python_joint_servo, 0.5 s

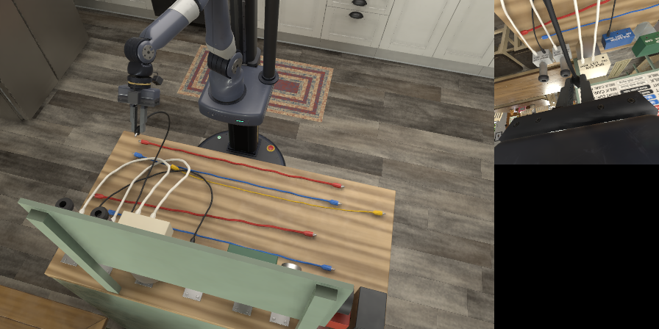R joints 20 11 82 19 52 -31, 552 -115 355, 63 5 -77, -7 100 0, 15. Torso joints 578. Base. Camera 1176 400 1288, -52 -15 -84, -26 97 -1
arm.servo_j([0.344, 0.186, 1.439, 0.336, 0.901, -0.545])
arm.gripper.move(0.015)
torso.move(0.578)
base.move(0.000, 0.000, 0.000)

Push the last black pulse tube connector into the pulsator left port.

arm.servo_j([0.403, 0.240, 1.381, 0.323, 0.902, -0.532])
arm.gripper.move(0.000)
